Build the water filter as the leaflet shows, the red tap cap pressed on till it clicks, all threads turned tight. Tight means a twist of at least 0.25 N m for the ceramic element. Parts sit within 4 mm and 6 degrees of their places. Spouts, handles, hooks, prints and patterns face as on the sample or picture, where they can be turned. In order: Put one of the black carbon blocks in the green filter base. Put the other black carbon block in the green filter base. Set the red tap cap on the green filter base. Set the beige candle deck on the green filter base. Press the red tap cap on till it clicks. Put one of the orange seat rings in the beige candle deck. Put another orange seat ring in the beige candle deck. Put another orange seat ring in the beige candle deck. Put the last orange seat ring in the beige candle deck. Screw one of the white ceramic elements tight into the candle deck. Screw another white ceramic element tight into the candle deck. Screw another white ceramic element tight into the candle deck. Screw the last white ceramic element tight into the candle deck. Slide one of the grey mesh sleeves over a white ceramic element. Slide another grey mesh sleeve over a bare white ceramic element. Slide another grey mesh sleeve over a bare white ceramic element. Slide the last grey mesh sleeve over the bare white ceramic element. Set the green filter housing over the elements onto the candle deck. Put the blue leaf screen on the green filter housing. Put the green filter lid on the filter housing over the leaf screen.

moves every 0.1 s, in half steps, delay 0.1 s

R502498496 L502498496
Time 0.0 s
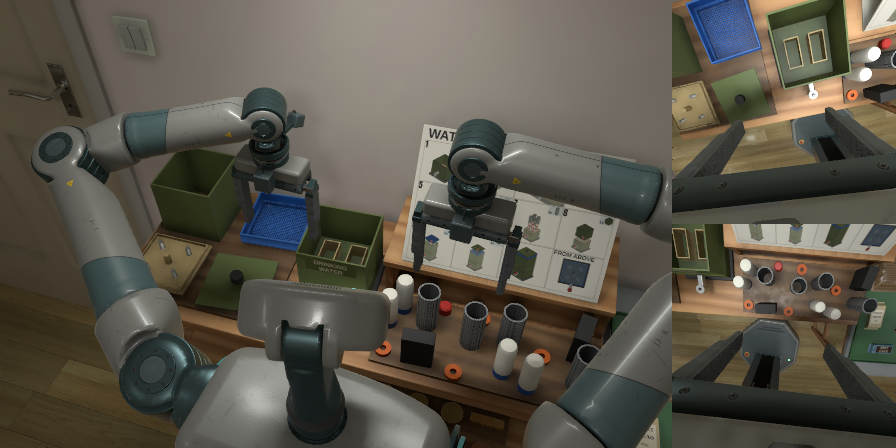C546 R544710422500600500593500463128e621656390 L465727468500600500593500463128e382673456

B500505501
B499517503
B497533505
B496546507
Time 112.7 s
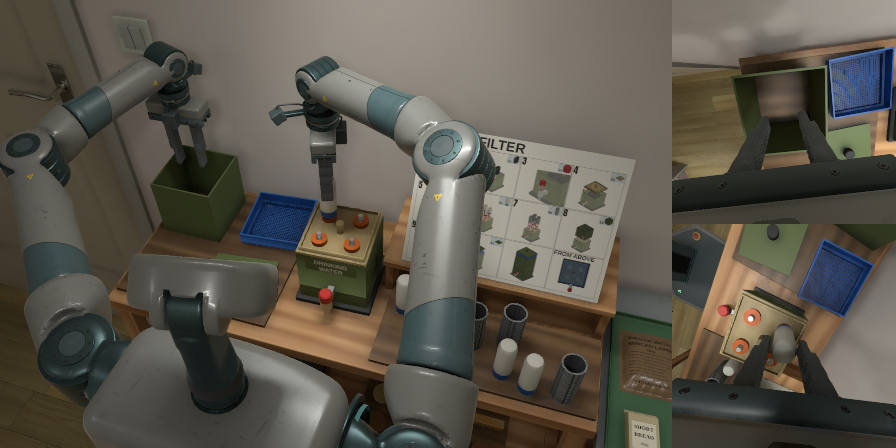C546 R486731499500600500488500599043e538656431 L405745540500600500596500472046e358684468

R502496496500354500500
R502498496500354500500
R502496496500354500500
R502498496500354500500
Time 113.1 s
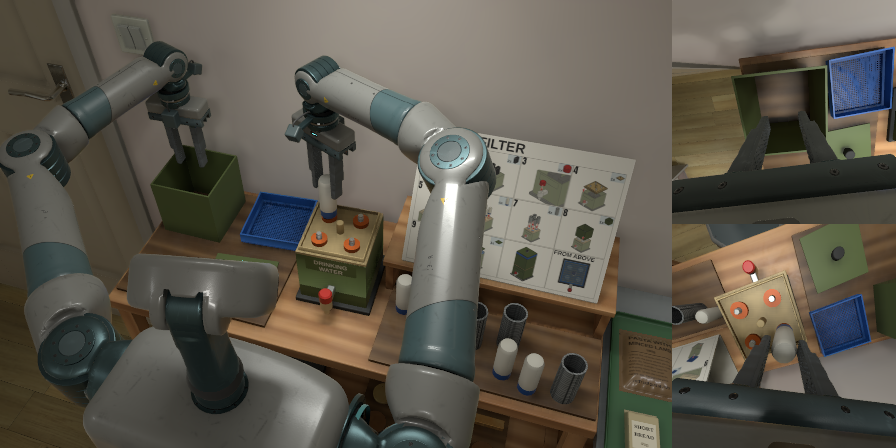C546 R486731499500600500420500561043e540661432 L405745540500600500596500472046e358684468

R500498496499354502500
R502496496499354502500e498522508
R502498496499354502500
R502498496500354500500
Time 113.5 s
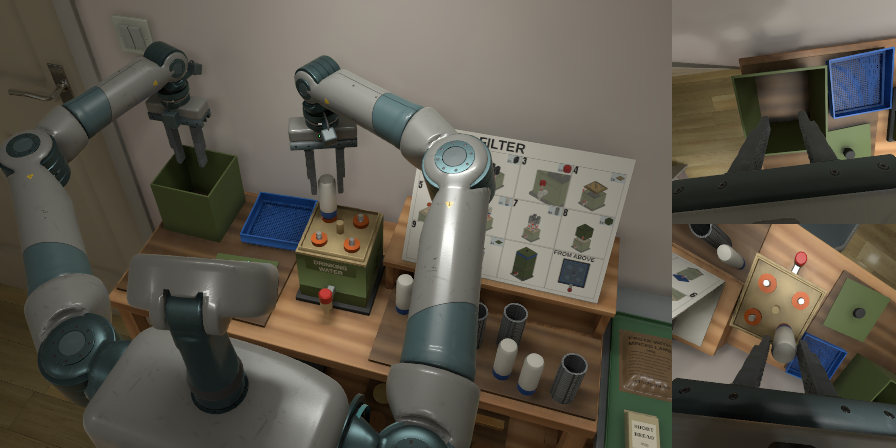C546 R486731499500600500401500485043e541664433 L405745540500600500596500472046e358684468

R500498496502354501500
R502498496502354501500
R499498497500354500500
R501498498500354500500
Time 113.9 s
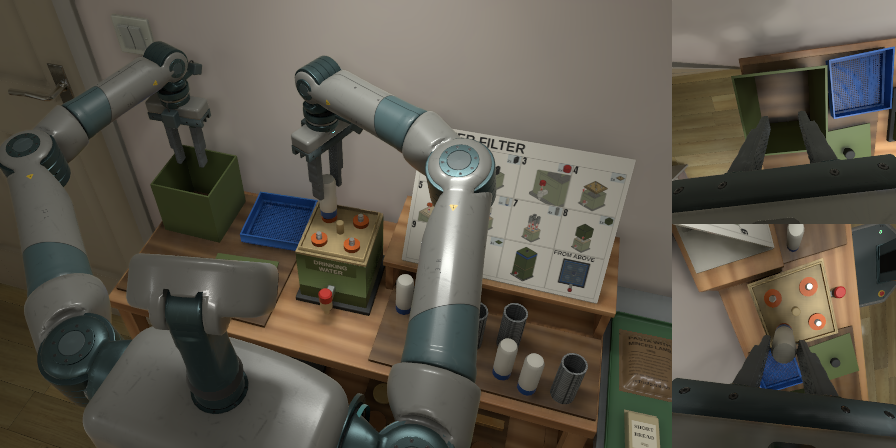C546 R486731499500600500441500419043e542667434 L405745540500600500596500472046e358684468

R499498497500354500500
R502498496500354500500
R502498496500352500500
R502498496500352500500
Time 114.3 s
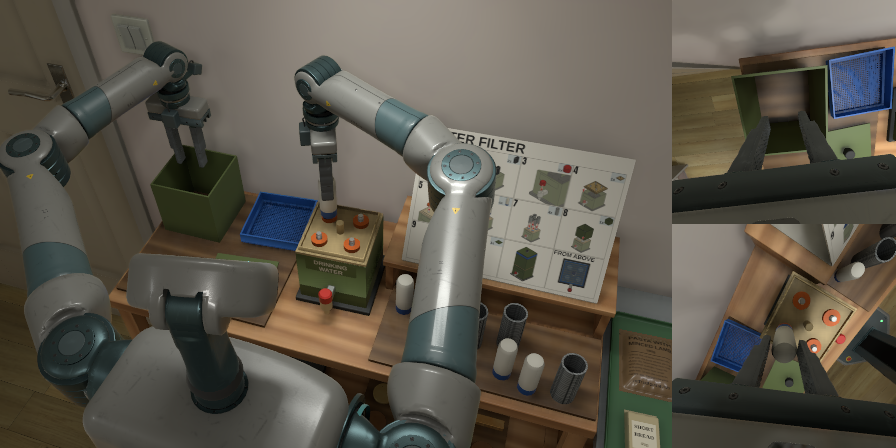C546 R486731499500600500517500401043e543670434 L405745540500600500596500472046e358684468

R500498496500354500500
R500498496500354500500
R502498496500354500500
R502498496500354500500
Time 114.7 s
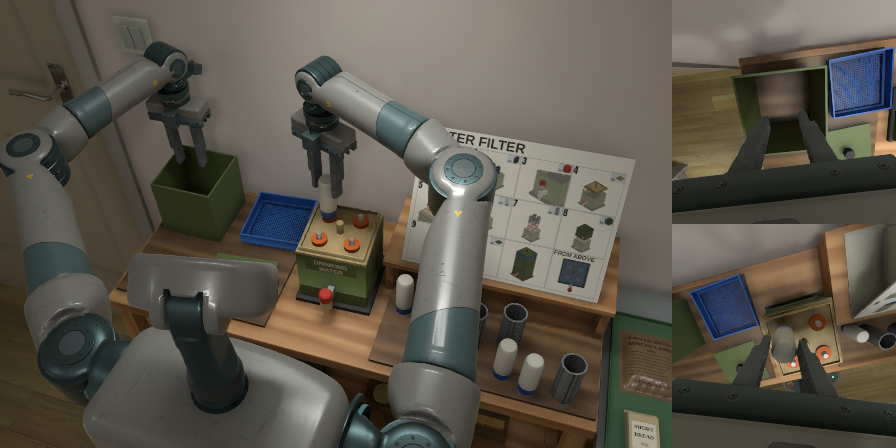C546 R486731499500600500583500444043e543672435 L405745540500600500596500472046e358684468

R502498496500354500500
R502498496500362500490
R500498496500404500500
R500500496500458500500
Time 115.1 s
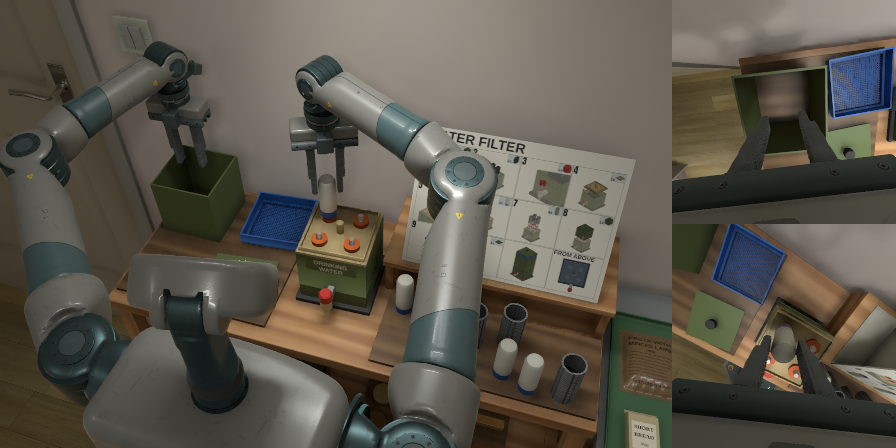C546 R486731499500600500598500518035e543674435 L405745540500600500596500472046e358684468

R500500496500528500500
R502500496500584500500e490490501
R502502496500620500500
R502502496500636500500
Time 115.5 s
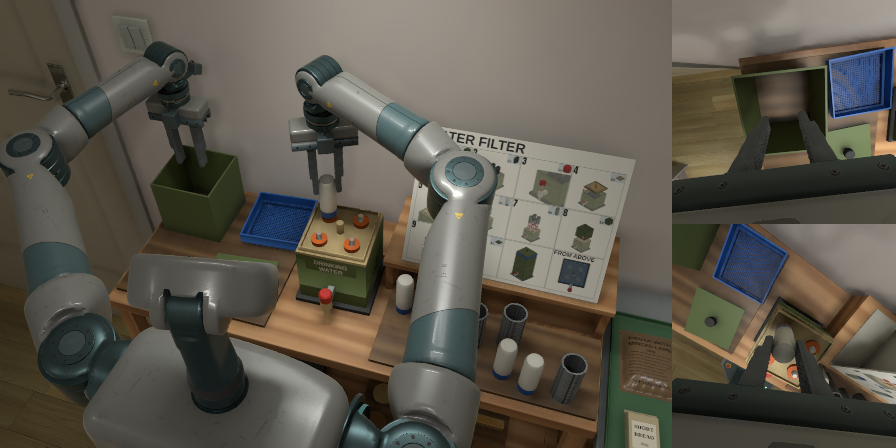C546 R486731499500600500600500505035e543674435 L405745540500600500596500472046e358684468

R502502496500640500500
R502504496500642500500
R502504496500642500500
R500504496500642500500
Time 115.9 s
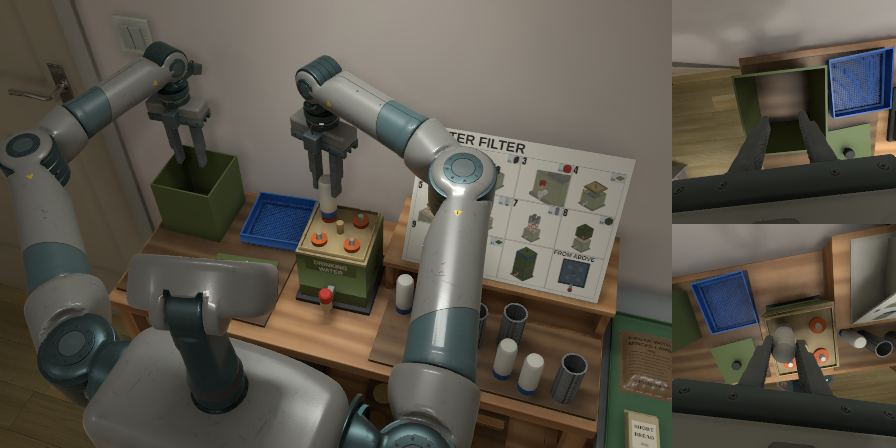C546 R486731499500600500576500435035e543672435 L405745540500600500596500472046e358684468

R500504496500642500500
R500504496500644500500
R500504496500644500500
R500504496500644500500
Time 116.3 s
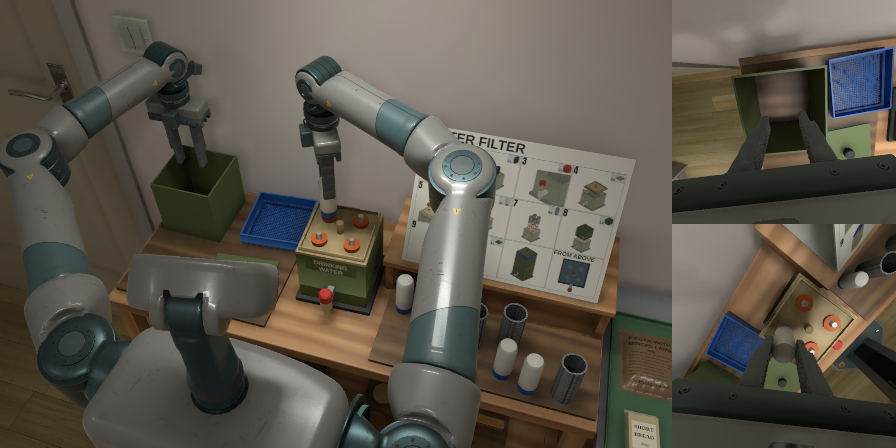C546 R486731499500600500508500400035e543670434 L405745540500600500596500472046e358684468

R502504496500642500500
R502504496500640500493
R501504498500622500500
R501504498500600500500
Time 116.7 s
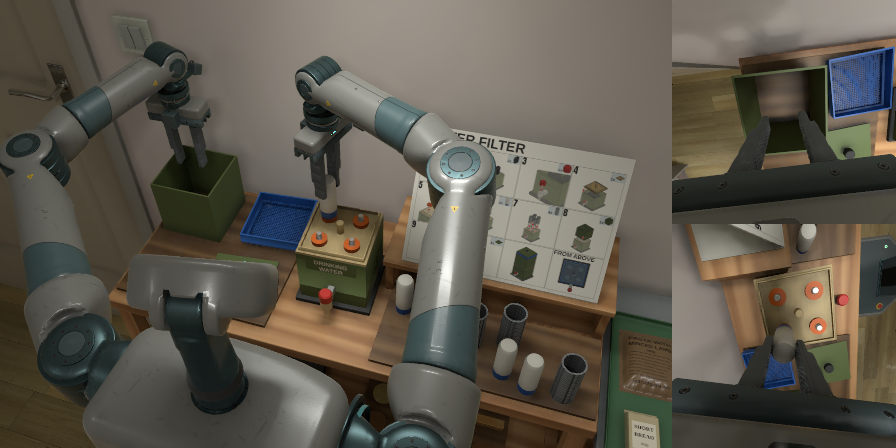C546 R486731499500600500436500423035e543668434 L405745540500600500596500472046e358684468

R501504498500564500500
R501504498500536500500
hold
hold
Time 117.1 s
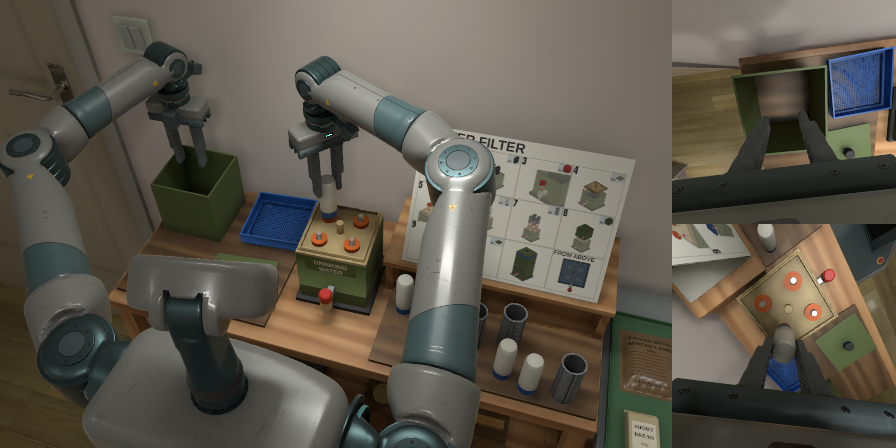C546 R486731499500600500413500450035e542667434 L405745540500600500596500472046e358684468

hold
hold
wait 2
R501502498500544500508e487494502
R501502498500588500500
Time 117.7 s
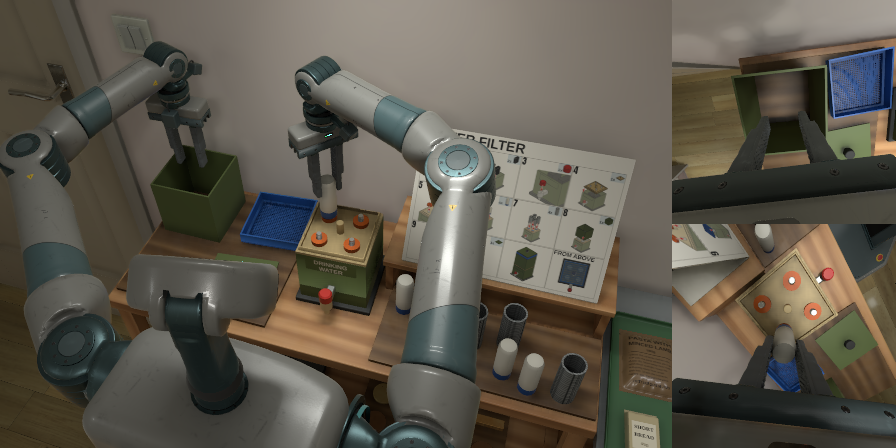C546 R486731499500600500413500451035e542667434 L405745540500600500596500472046e358684468

R501502498500624500500
R502502496500640500500
R502502496500644500500
R502502496500646500500
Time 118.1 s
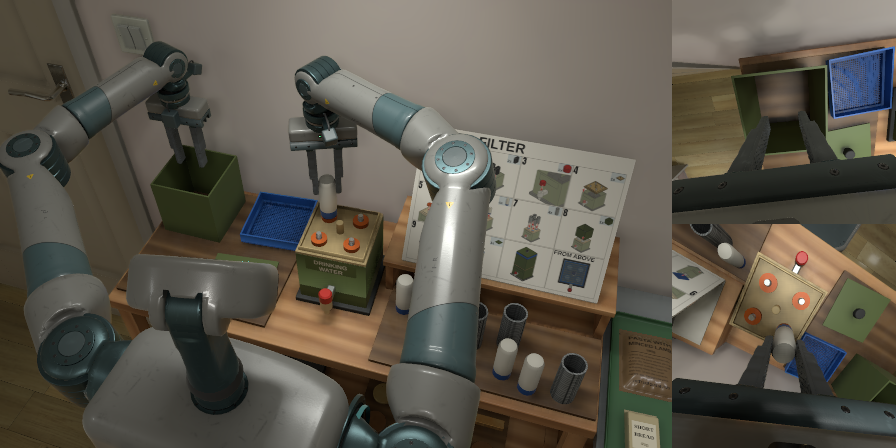C546 R486731499500600500400500504035e541664433 L405745540500600500596500472046e358684468

R502502496500648500500
R502502496500648500500
R502502496500648500500
R502502496500648500500
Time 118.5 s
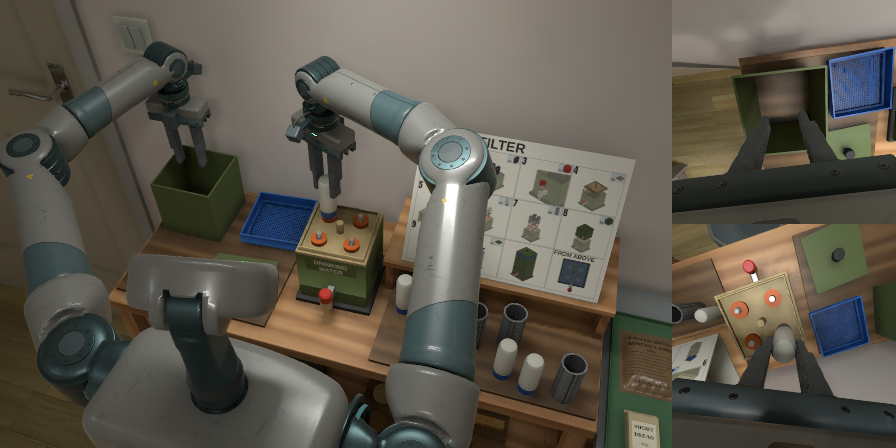C546 R486731499500600500433500574035e540660432 L405745540500600500596500472046e358684468

R502502496500648500500e480476496
R502502496500644500504
R502502496500626500500
R502502496500602500500
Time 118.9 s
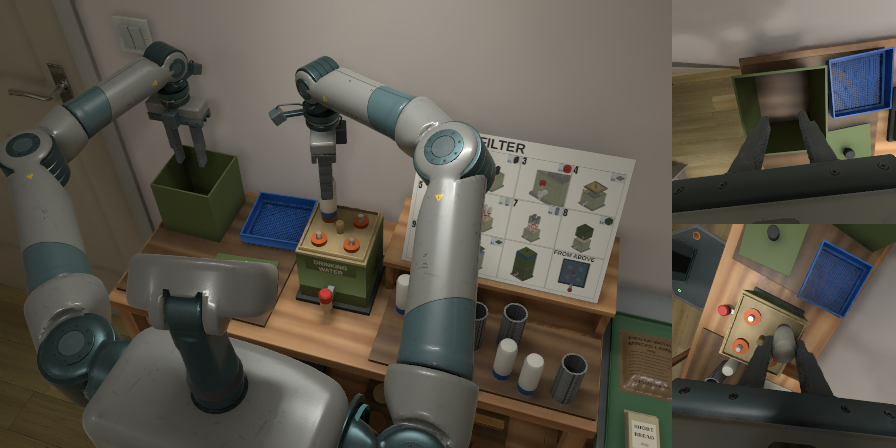C546 R486731499500600500507500600035e538656431 L405745540500600500596500472046e358684468

R502502496500566500500
hold
hold
hold
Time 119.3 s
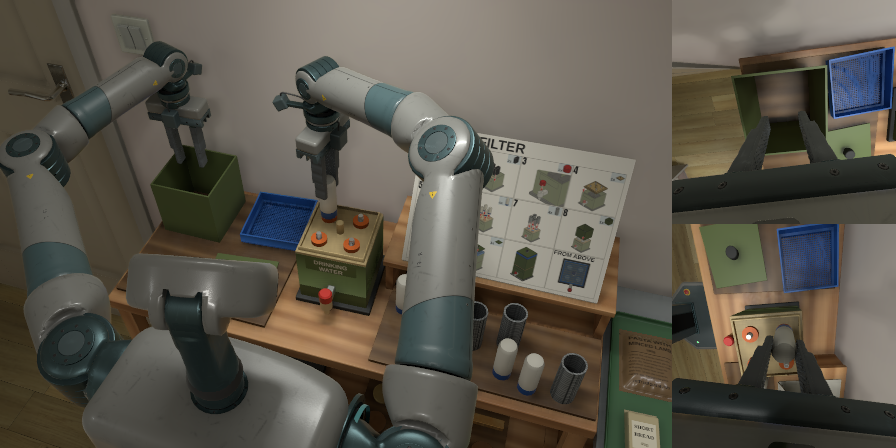C546 R486731499500600500549500587035e537653430 L405745540500600500596500472046e358684468

hold
hold
hold
hold
R503502495500490500510
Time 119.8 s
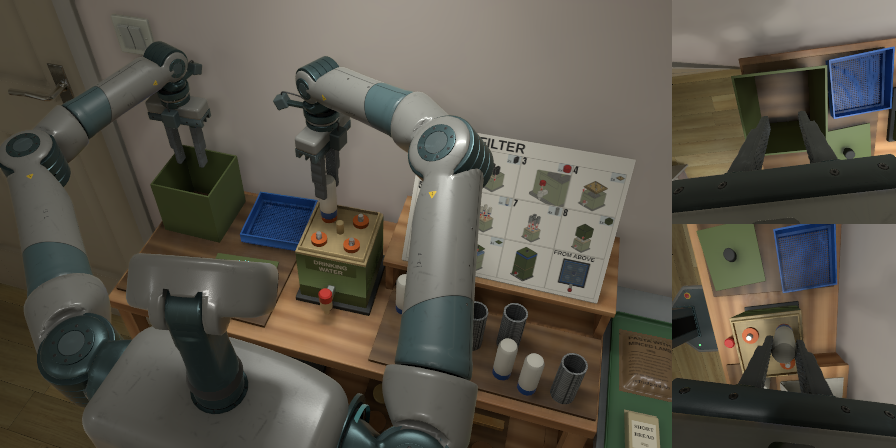C546 R486731499500600500551500586035e537653430 L405745540500600500596500472046e358684468

R503502495500474500508
R502500496500438500500
R502496496500402500500
R502496496500376500500
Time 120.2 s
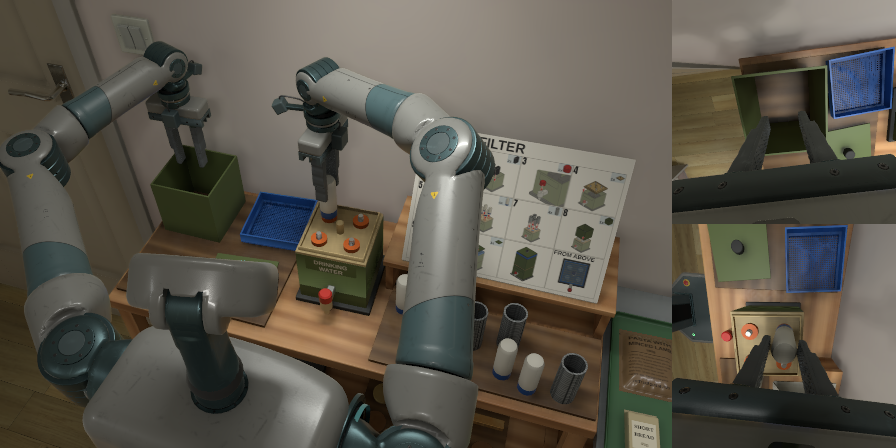C546 R486732499500600500534500594043e538654430 L405745540500600500596500472046e358684468

R502496496500362500500
R502498496500358500500
R502498496500356500500
R502498496500356500500
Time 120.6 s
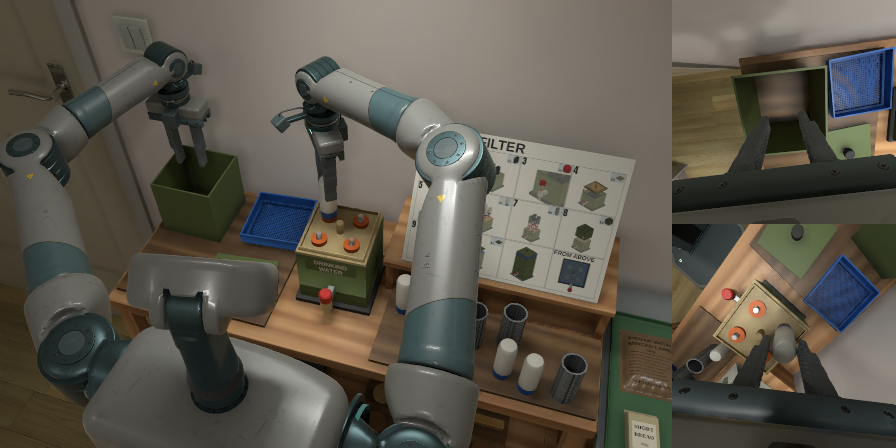C546 R486731499500600500462500592043e539658432 L405745540500600500596500472046e358684468

R502496496500356500500
R502496496500356500500
R502498496499356502500
R501498498499356502500
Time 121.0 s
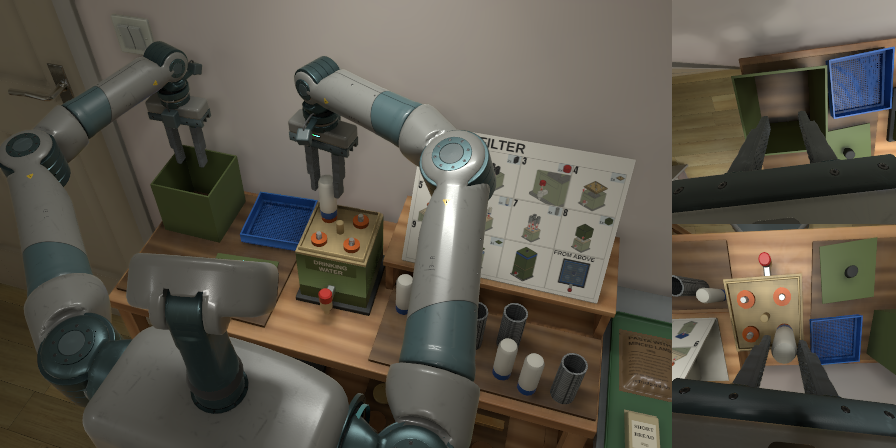C546 R486731499501600500408501538043e541662433 L405745540500600500596500472046e358684468

R502498496499356502500
R501498498502356501500
R502496496502356501500
R500498496500356500500
